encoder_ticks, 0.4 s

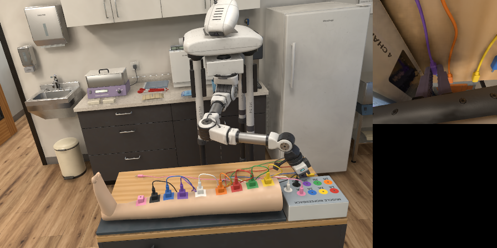R joints 27 80 -89 92 -96 65 152, 784 276 878, 13 42 -90, -99 -1 -14, 11. Torso joints 664. Base. Camera 1872 -174 1712, -91 -4 -42, 0 100 -9
2353,2955,1031,3094,952,2792,3778,11,664,0,0,2048

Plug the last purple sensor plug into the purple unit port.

2351,3033,1063,3143,967,2849,3778,0,664,0,0,2048
